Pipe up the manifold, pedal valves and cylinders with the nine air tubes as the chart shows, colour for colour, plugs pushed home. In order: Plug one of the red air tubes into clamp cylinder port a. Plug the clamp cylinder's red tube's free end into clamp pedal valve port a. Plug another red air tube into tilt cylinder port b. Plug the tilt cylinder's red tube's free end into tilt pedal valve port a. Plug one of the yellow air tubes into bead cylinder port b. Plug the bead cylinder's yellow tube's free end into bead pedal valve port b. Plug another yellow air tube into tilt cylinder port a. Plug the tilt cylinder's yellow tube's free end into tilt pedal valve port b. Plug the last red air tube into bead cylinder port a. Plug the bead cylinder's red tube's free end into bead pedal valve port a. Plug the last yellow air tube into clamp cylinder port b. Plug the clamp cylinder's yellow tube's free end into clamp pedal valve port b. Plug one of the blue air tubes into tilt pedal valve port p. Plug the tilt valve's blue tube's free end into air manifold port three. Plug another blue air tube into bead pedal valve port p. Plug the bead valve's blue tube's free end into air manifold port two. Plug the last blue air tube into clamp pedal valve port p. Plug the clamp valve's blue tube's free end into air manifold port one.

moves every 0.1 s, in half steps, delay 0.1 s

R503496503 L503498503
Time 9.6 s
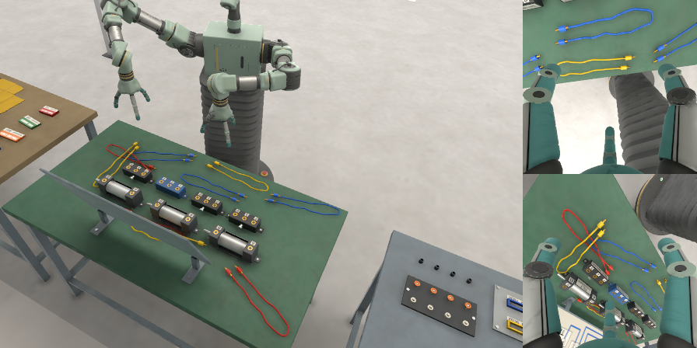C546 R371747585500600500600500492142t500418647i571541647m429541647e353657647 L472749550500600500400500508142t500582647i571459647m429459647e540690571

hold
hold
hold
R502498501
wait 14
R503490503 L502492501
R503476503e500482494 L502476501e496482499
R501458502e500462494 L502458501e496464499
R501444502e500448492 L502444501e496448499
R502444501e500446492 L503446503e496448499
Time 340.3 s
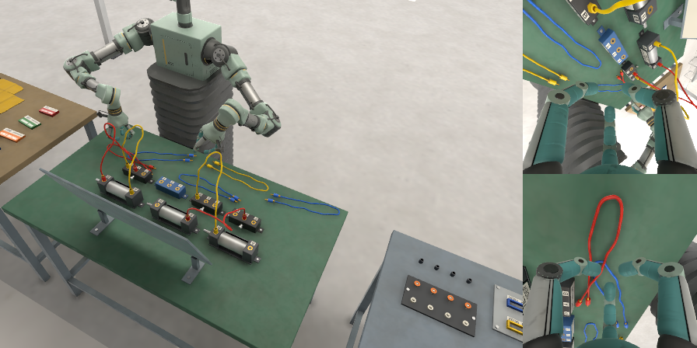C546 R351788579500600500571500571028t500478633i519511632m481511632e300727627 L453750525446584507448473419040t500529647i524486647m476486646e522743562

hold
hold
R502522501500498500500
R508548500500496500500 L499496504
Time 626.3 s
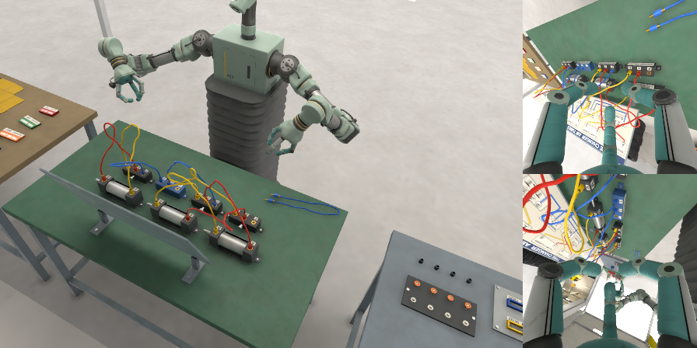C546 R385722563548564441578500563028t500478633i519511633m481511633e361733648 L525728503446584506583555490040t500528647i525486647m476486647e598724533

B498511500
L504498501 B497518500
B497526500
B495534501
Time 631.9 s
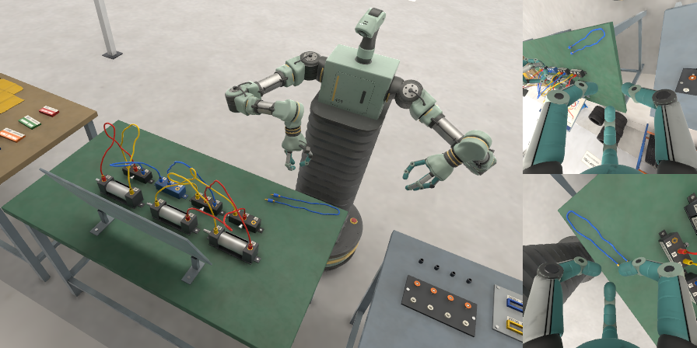C546 R551753505517597480401516494028t500478633i519511633m481511633e489714563 L646727465446584506583555491040t500528647i525486647m476486647e719723496

R553562481503420524500
R553562481504420524500
R553564481506418523500
R553564481508418521500
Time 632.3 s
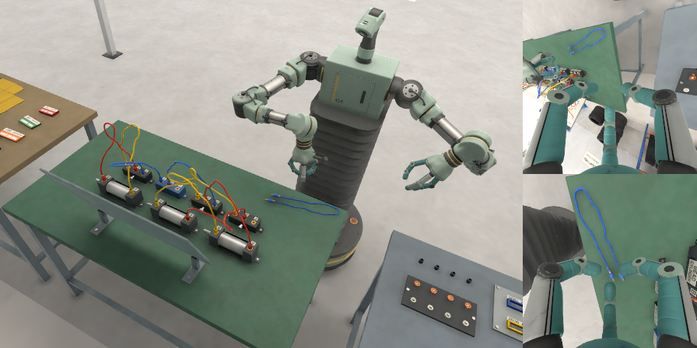C546 R559764502510599488412503453028t500478633i519511633m481511633e497712553 L646728465446584506583555491040t500528647i525486647m476486647e719723496

R552564479509418518500e567500436
R551566482511420516500e570506439
R545574483510430514500e567518448
R534580488509444510500e558530461
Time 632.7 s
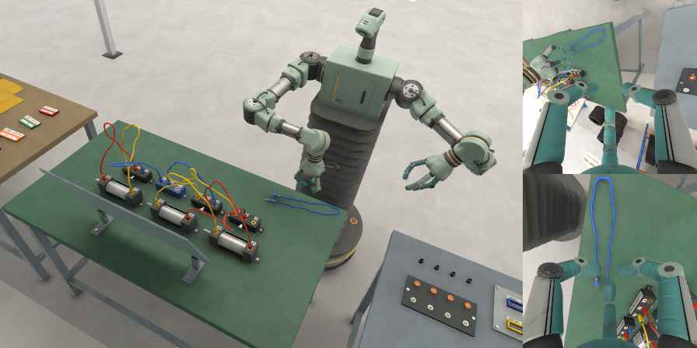C546 R566773499504600496437499423028t500478633i519511633m481511633e507712542 L646728465446584506583555491040t500528647i525486647m476486647e719723496

R521578494505464505500
R510568499
R502546501
R501524504498498501500
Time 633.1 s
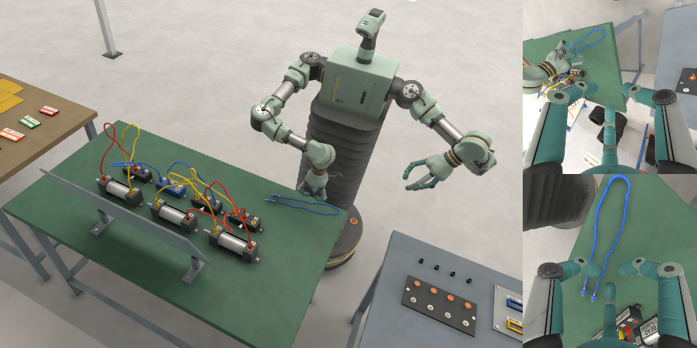C546 R571785497500600501458501409028t500478633i519511633m481511633e514716538 L646728465446584506583555491040t500528647i525486647m476486647e719723496

hold
R501500502
hold
hold
hold
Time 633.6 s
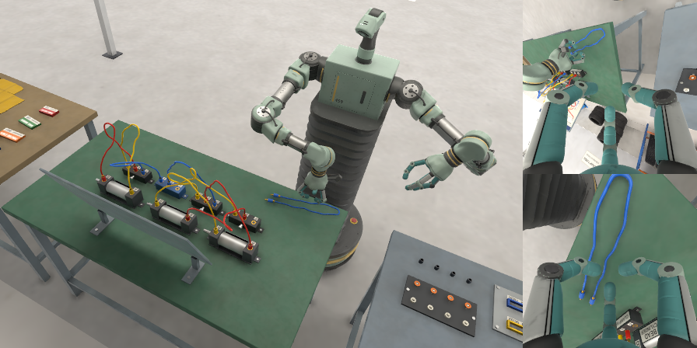C546 R571789497500600500459500409028t500478633i519511633m481511633e515718538 L646728465446584506583555491040t500528647i525486647m476486647e719723496

hold
hold
R497496505
R495496505
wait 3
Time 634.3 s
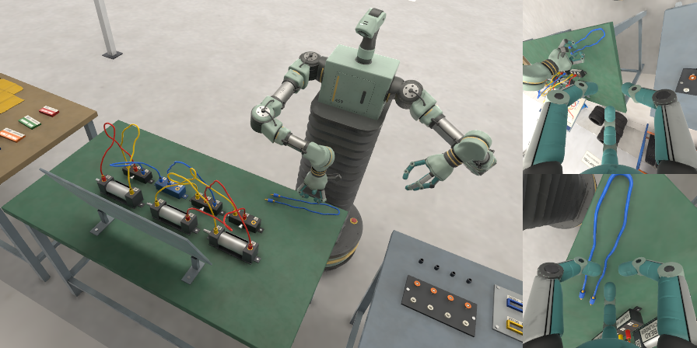C546 R571789497500600500459500409028t500478633i519511633m481511633e514718538 L646728465446584506583555491040t500528647i525486647m476486647e719723496

R494522502500504500500
R490548501500508500500
R485572500500510500500
R485580500500510500500
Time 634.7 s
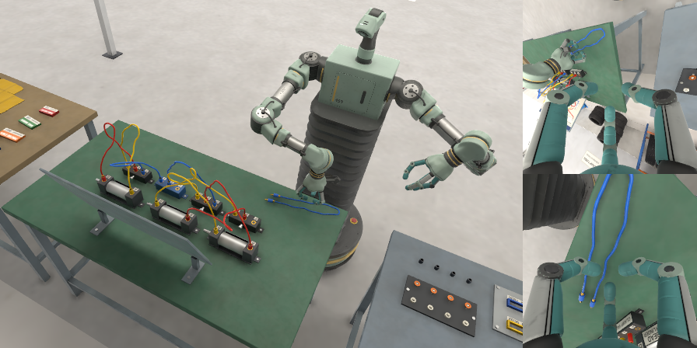C546 R570791497500600500457500410028t500478633i519511633m481511633e514720539 L646728465446584506583555491040t500528647i525486647m476486647e719723496

R488574501
R492566502500504500500
R497558503
R499550502e515540508
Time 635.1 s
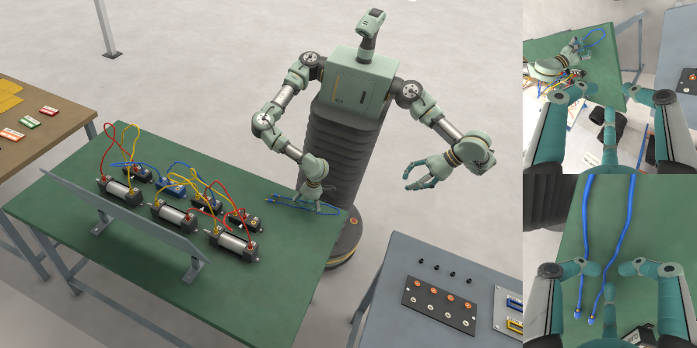C546 R568805497500600501453500412028t500478633i519511633m481511633e515728540 L646728465446584506583555491040t500528647i525486647m476486647e719723496

R499534504
hold
hold
R499502502
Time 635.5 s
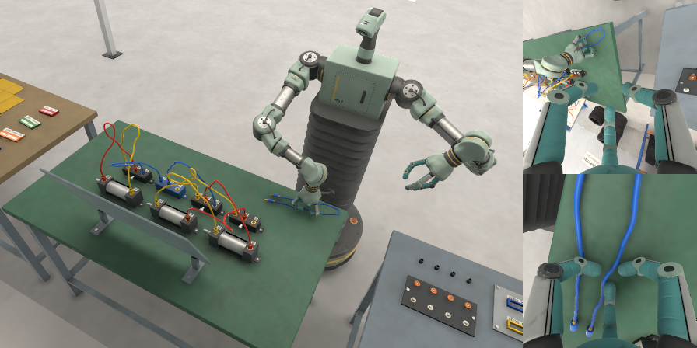C546 R568810497500600501453500412028t500478633i519511633m481511633e517732542 L646728465446584506583555491040t500528647i525486647m476486647e719723496

hold
Ri499500500
Rt500504500i496498500m504498500
R501504502
R501508502t500505500i496498500m504498500
Rt500504500i496498500m504498500
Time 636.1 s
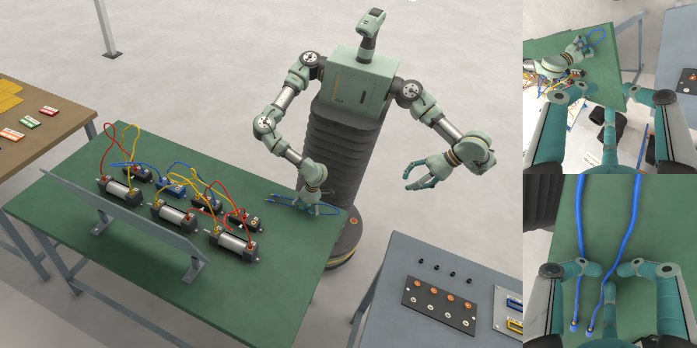C546 R568810497500600501453500412022t500480633i516509632m484509633e517732542 L646728465446584506583555491040t500528647i525486647m476486647e718723496

R499508502t500504500i496498500m504498500
Rt500504500i496498500m504498500
Ri496498501m504498501
Rt500504501i497498501m503498501
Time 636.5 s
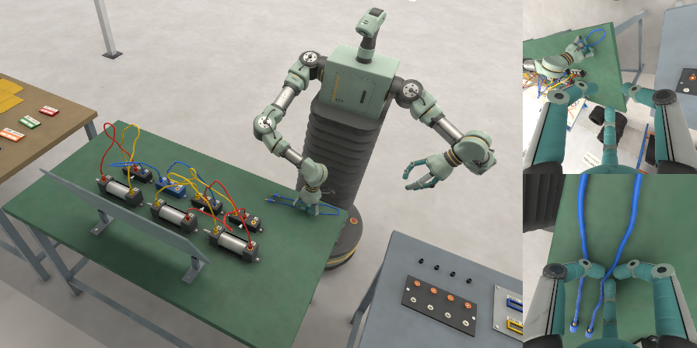C546 R568810497500600501453501412013t500484632i512507632m488507632e517733542 L646727465446584506583555491040t500528647i525486647m476486647e718723496

Ri497498501m503498501
Rt500504501i496498501m504498501
Rt500504500m504498500
Rt500499500i496497500m504498500
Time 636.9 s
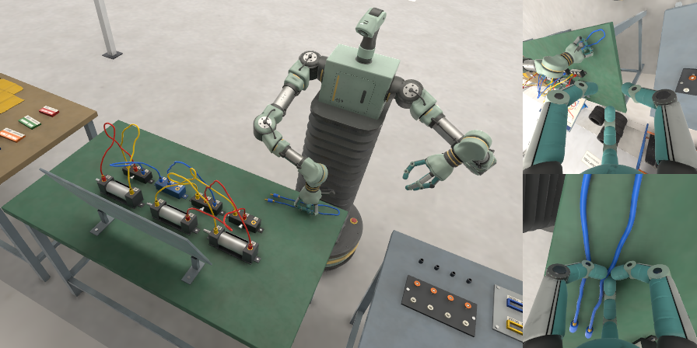C546 R568810497500600500453500412006t500487633i509505632m492505632e517733541 L646728465446584506583555491040t500528647i525486647m476486647e718723496

Rt500499500i499499500m505497500
Rt500502499i497498498m503499498
Rt500505497i495498496m504498496
R498506507t500506497i494497496m505498496
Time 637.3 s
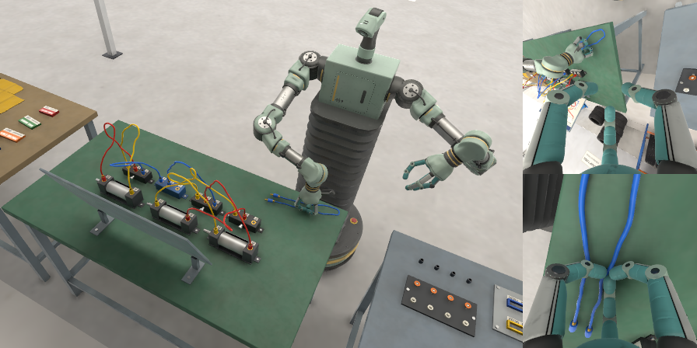C546 R568810496500600500453500412004t500486633i508504633m494503633e517733541 L646728465446584506583555491040t500528647i525486647m476486647e718723496

R497488505
R497464505498502499500i495497497
R497432503497502497500
R501398502494500493500
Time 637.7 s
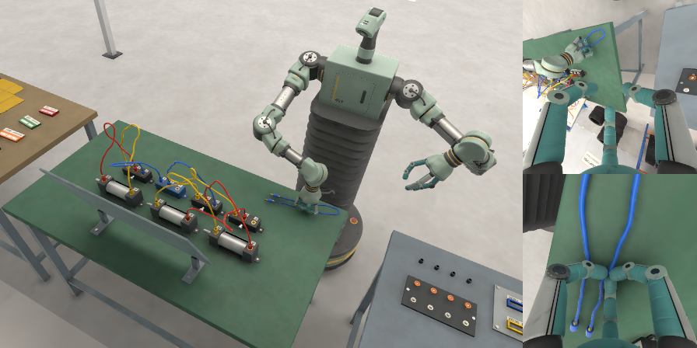C546 R568809497500600501453500412002t500487632i507505632m495504632e517732542 L646728465446584506583555491040t500528647i525486647m476486647e718723496

R504372501492500488500
R510352499491502484500e462430504
R515340494488502480500e466432505
R520336490488502480500e472432504
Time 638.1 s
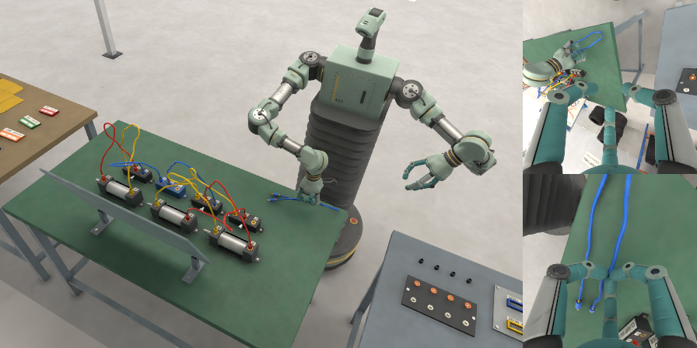C546 R569795496504600497452500412002t500488632i507505632m495504632e511722542 L646727465446584506583555491040t500528647i525486647m476486647e719723496

R525336487488500478500e480434501
R531338485487500477500
R536338482485502475500
R542340480484502473500
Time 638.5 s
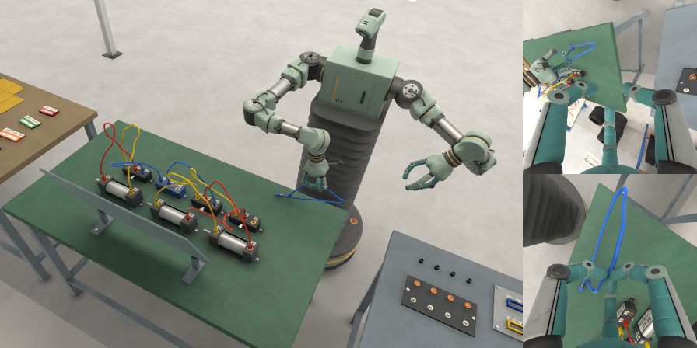C546 R572769494515598491452499413002t500488632i507505632m495504632e507711542 L646728465446584506583555491040t500528647i525486647m476486647e719723496

R546340477484502471500
R551344474483502469500
R559350467483502467500e523464479
R570358462481502468500e536476471
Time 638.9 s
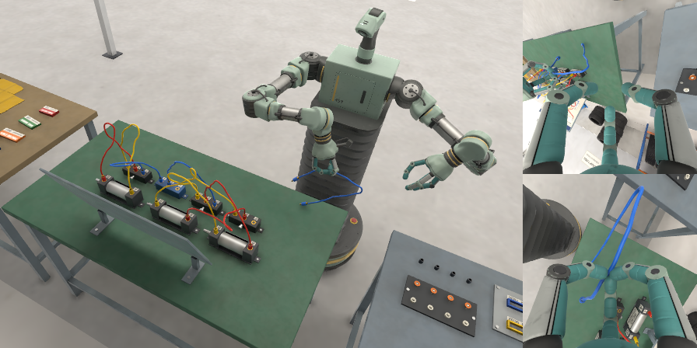C546 R579744490529594482450499413002t500488632i507505632m495504632e507702541 L646728465446584506583555491040t500528647i525486647m476486647e719723496

R583370454480502466500
R592382450480502464500
R591396448480502466500
R586412451483502467500
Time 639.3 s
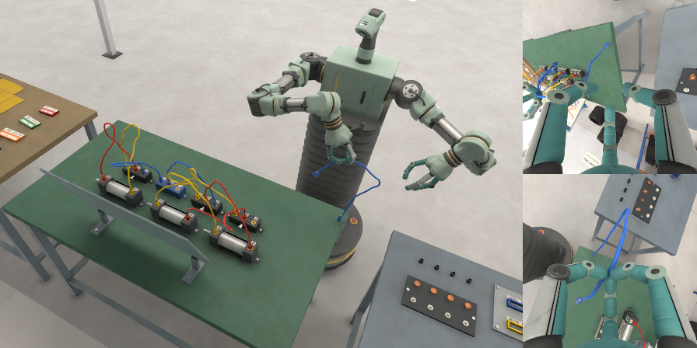C546 R593720482547584472449499414002t500488632i507505632m495504632e513698536 L646728465446584506583555491040t500528647i525486647m476486647e719723496

R570430462485500475500
R553448473488500480500
R531466485
hold
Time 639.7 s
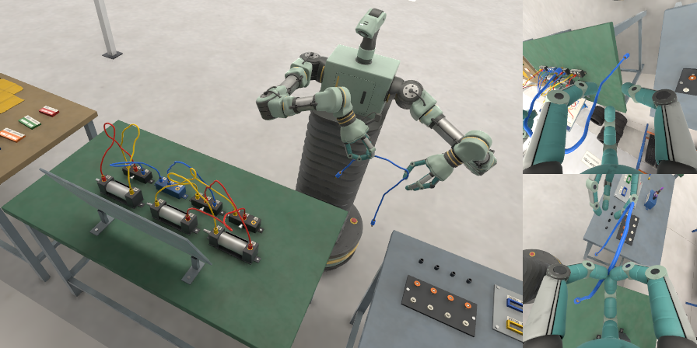C546 R605709475557574466449500414002t500488632i507505632m495504632e521698532 L646728465446584506583555491040t500528647i525486647m476486647e719723496

hold
hold
R501496504498500499500
R501498504
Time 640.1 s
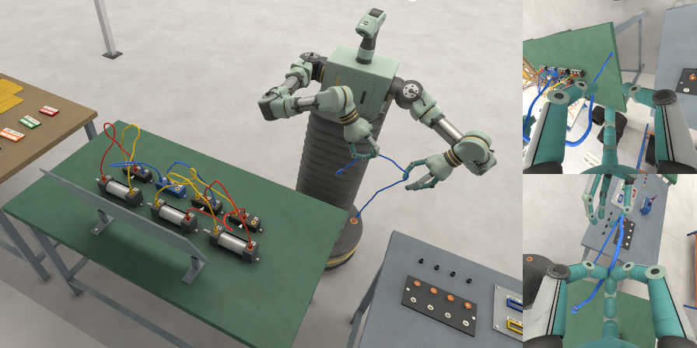C546 R608706473560571464449500414002t500488632i507505632m495504632e523698531 L646728465446584506583555491040t500528647i525486647m476486647e719723496

hold
hold
hold
hold
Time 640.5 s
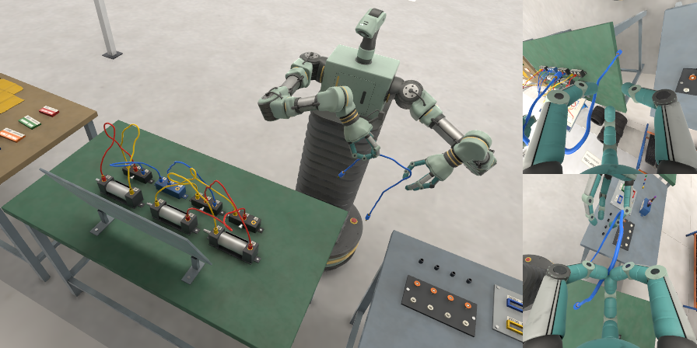C546 R608706473560571464449500414002t500488632i507505632m495504632e523698531 L646728465446584506583555491040t500528647i525486647m476486647e719723496

hold
hold
hold
hold
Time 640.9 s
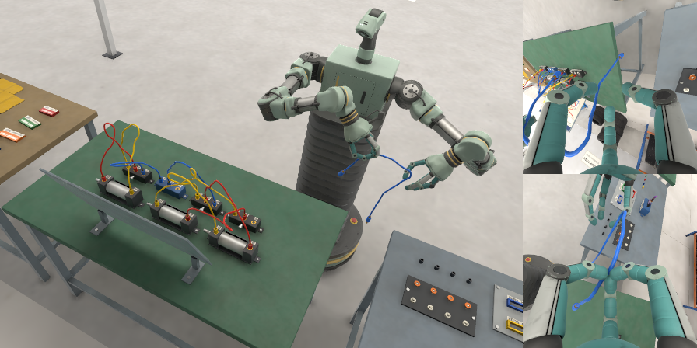C546 R608706473560571464449500414002t500488632i507505632m495504632e523698531 L646728465446584506583555491040t500528647i525486647m476486647e719723496

hold
hold
hold
hold
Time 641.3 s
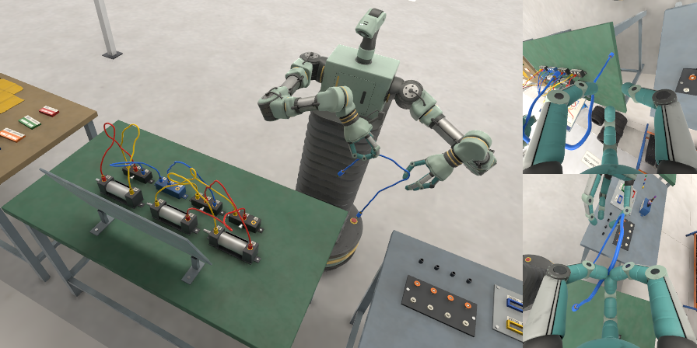C546 R608706473560571464449500414002t500488632i507505632m495504632e523698531 L646728465446584506583555491040t500528647i525486647m476486647e719723496

hold
hold
B500499500
B501493500
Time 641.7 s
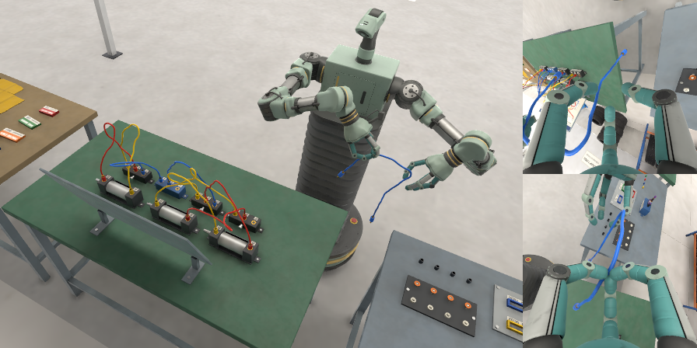C546 R608706473560571464449500414002t500488632i507505632m495504632e523698531 L646728465446584506583555491040t500528647i525486647m476486647e719723496

B503484500
B505474500
R485496506 B506464500
B507456499
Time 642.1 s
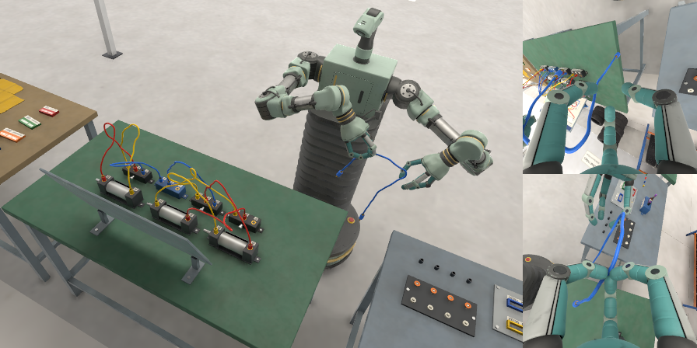C546 R603706475560571464449499414002t500488632i507505632m495504632e516698533 L641728466445583506583555491040t500528647i525486647m476486647e712723498

B509449499
B510443499
B511438500
B512435500
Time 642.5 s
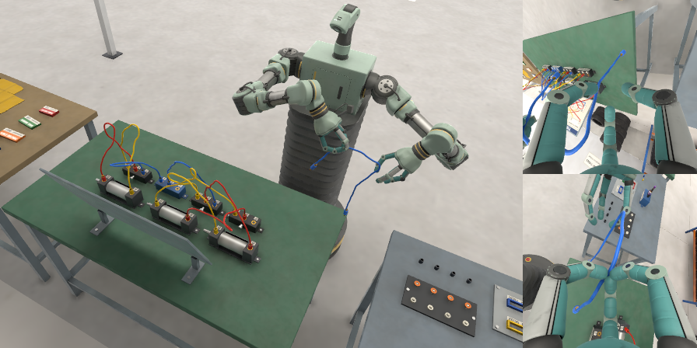C546 R581706481560571463449500414002t500488632i507505632m495504632e495698539 L619727472446584506583555491040t500528647i525486647m476486647e691723503

B512432499
B512431499
B512432499
B512434499
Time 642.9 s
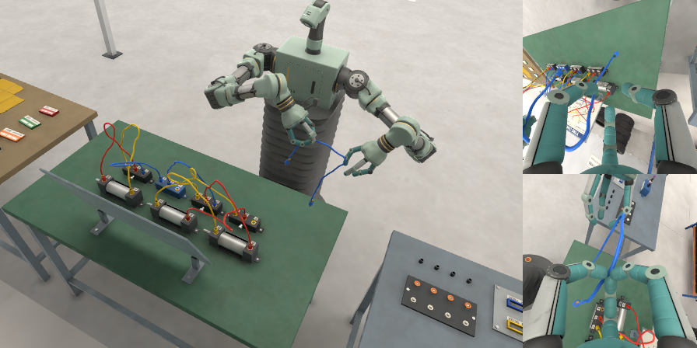C546 R553706489560571463448500414002t500488632i507505632m495504632e467698547 L591728480446584506583555491040t500528647i525486647m476486647e663723512

B511437500
B510442500
B509448500
B508456499
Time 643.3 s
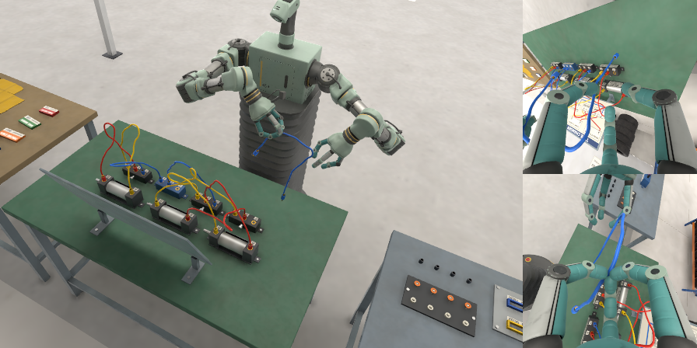C546 R526706497560571463448500414002t500488632i507505632m495504632e441698555 L564727488446584506583555491040t500528647i525486647m476486647e637724520

B506464499
B504473500
B503482500
B502491500
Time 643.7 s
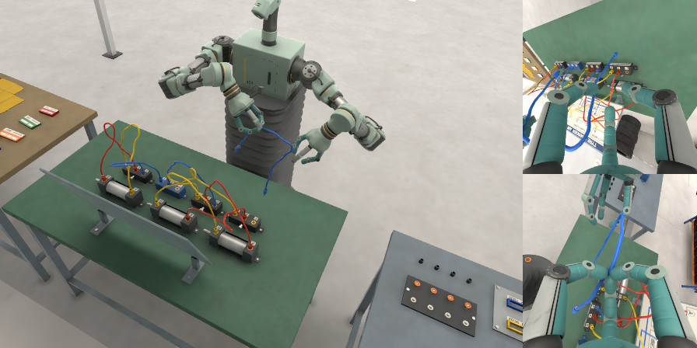C546 R509706502560571463448500414002t500488632i507505632m495504632e425698560 L547727493446584506583554491040t500528647i525486647m476486647e621723524

hold
hold
hold
hold
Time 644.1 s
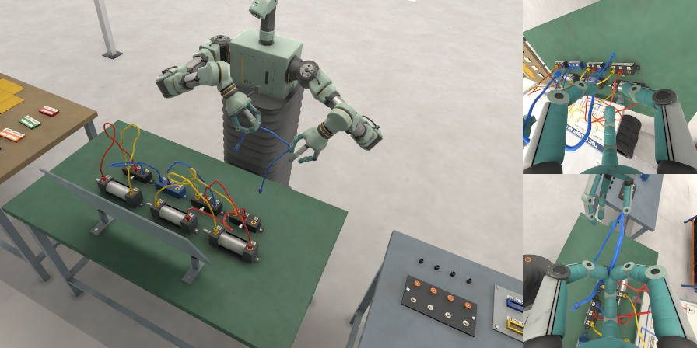C546 R508706502560571463448500414002t500488632i507505632m495504632e423698560 L546727493446584506583555491040t500528647i525486647m476486647e619723525

hold
R495496505 L495496505
hold
hold
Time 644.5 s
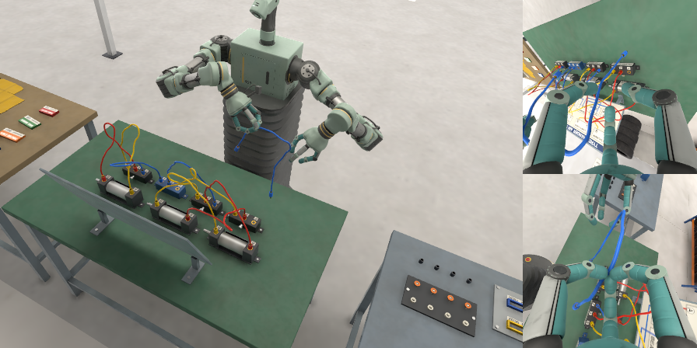C546 R508706502560571463448500414002t500488632i507505632m495504632e423698560 L546728493446584506583555491040t500528647i525486647m476486647e619723524

L507518509501500502500
L509540516501500504500
L512568528500500506500e514570542
L514586536500500508500e513588555
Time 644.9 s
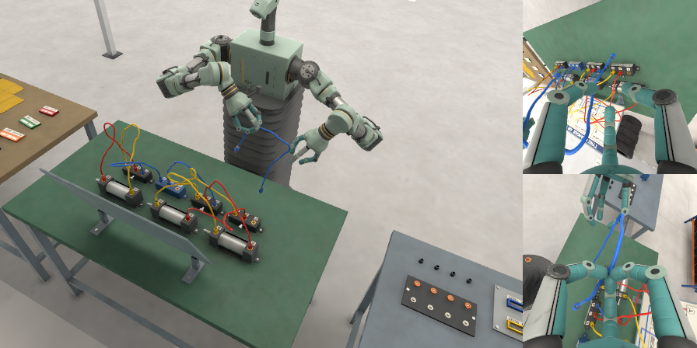C546 R508706502560571463448500414002t500488632i507505632m495504632e423698560 L547730494445583506583555491040t500528647i525486647m476486647e620725526

L515594537500500508500e509598562
L516592537502500508500e503594563
L515578531502500506500
L511560524502500506500
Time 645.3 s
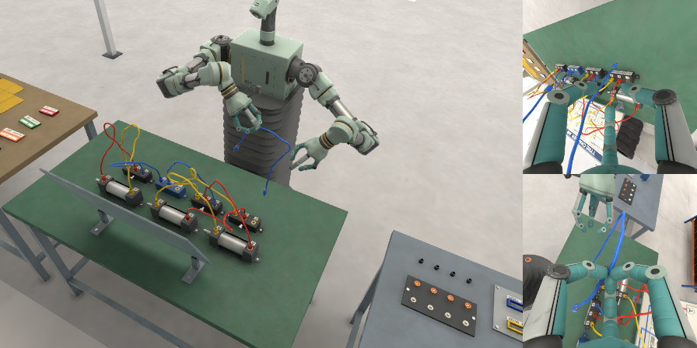C546 R508706502560571463448500414002t500488632i507505632m495504632e423698560 L548742498442581506580559491040t500528647i525486647m476486647e622740535

L507536517
hold
hold
hold
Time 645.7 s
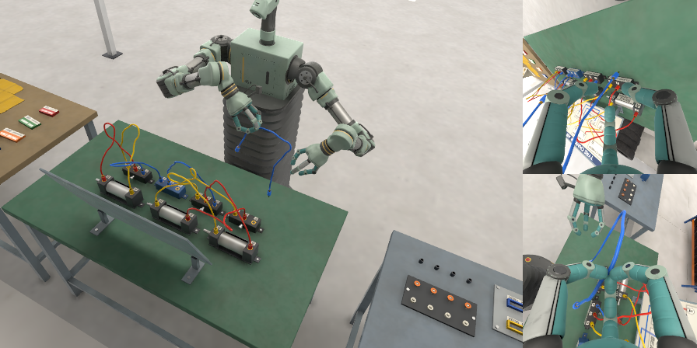C546 R508706502560571463448500414002t500488632i507505632m495504632e423698560 L550752502439579507578562491040t500528647i525486647m476486647e622747541

hold
hold
hold
hold
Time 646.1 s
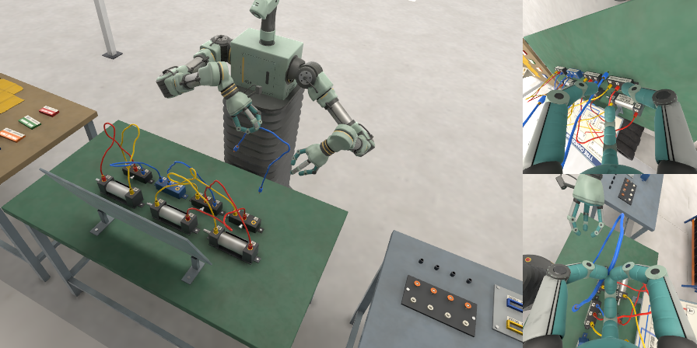C546 R508706502560571463448500414002t500488632i507505632m495504632e423698560 L550752502439579507578561491040t500528647i525486647m476486647e622747542

L497496503
hold
hold
hold
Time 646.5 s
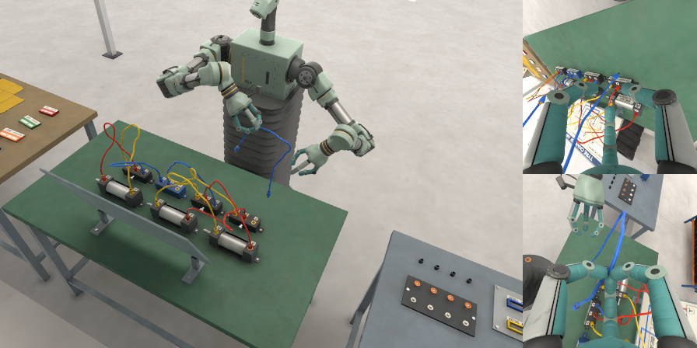C546 R508706502560571463448500414002t500488632i507505632m495504632e423698560 L550752502439579507578561491040t500528647i525486647m476486647e621747541

hold
hold
hold
hold
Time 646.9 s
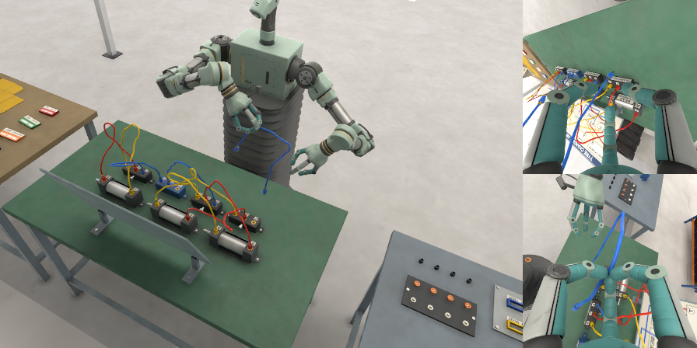C546 R508706502560571463448500414002t500488632i507505632m495504632e423698560 L550752502439579507578561491040t500528647i525486647m476486647e621747541

hold
hold
hold
hold
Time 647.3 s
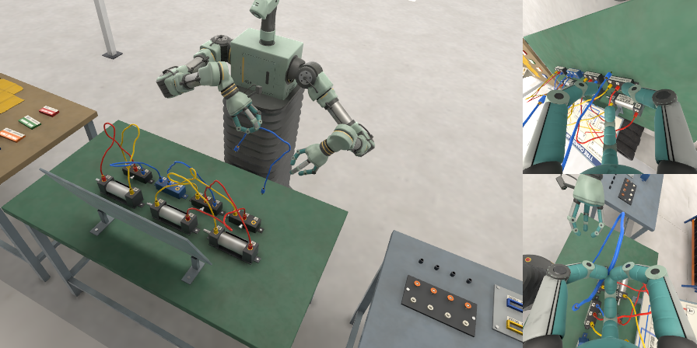C546 R508706502560571463448500414002t500488632i507505632m495504632e423698560 L550752502439579507578561491040t500528647i525486647m476486647e621747541

hold
hold
hold
hold
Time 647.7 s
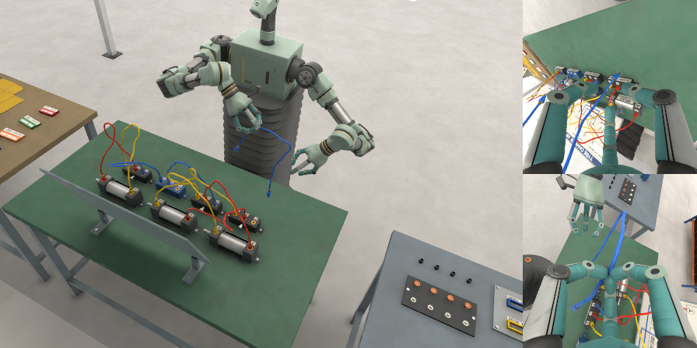C546 R508706502560571463448500414002t500488632i507505632m495504632e423698560 L550752502439579507578561491040t500528647i525486647m476486647e621747541

hold
hold
hold
hold
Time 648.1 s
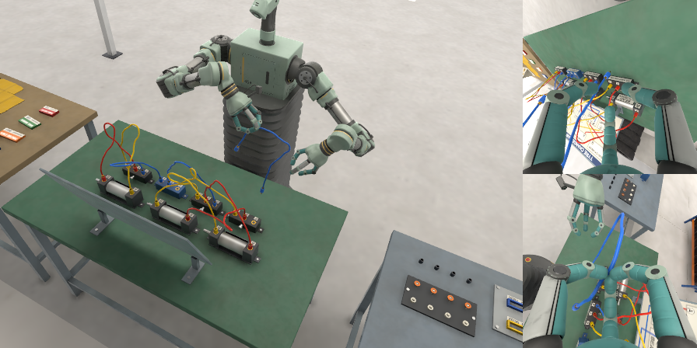C546 R508706502560571463448500414002t500488632i507505632m495504632e423698560 L550752502439579507578561491040t500528647i525486647m476486647e621747541

R499522504 L490520503
R499546504 L482546501
R499576504 L468580498e447572519
R497588505 L460604497e430590526
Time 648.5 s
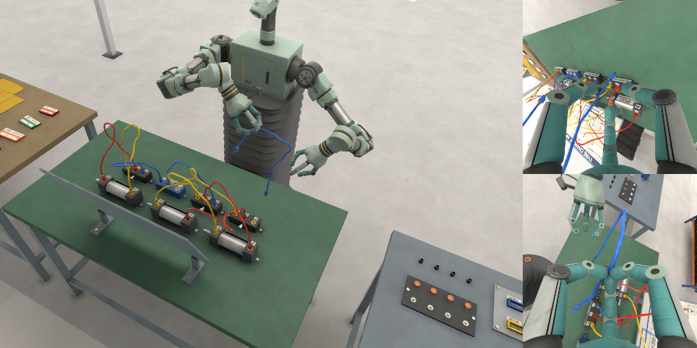C546 R508709502560571463448500414002t500488632i507505632m495504632e423700560 L549755502439579507578562491040t500528647i525486647m476486647e620749542

R499584504 L455614496e420596533
R499570504 L456612498e418590535
R501552504 L465592499e428572532
R500542506 L473570499
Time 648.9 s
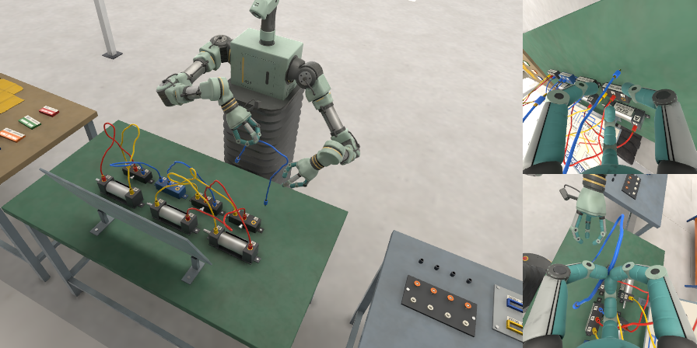C546 R508721502560571463448500414002t500488632i507505632m495504632e421710562 L543770500439579507578562491040t500528647i525486647m476486647e609763547

R499536504 L484542500
R499530504
R499522504
R499510504
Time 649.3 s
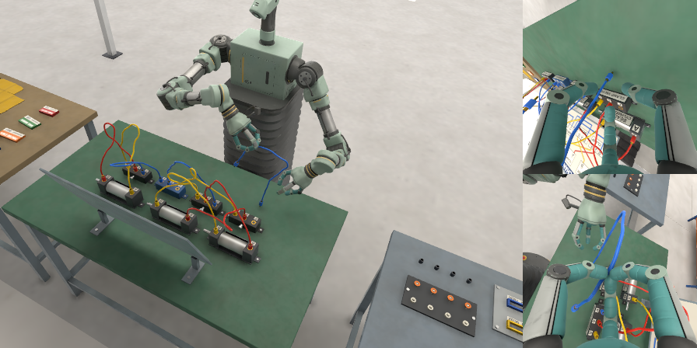C546 R508728502560571463448500414002t500488632i507505632m495504632e421714563 L539781500439579507578562491040t500528647i525486647m476486647e602770550

hold
hold
hold
hold
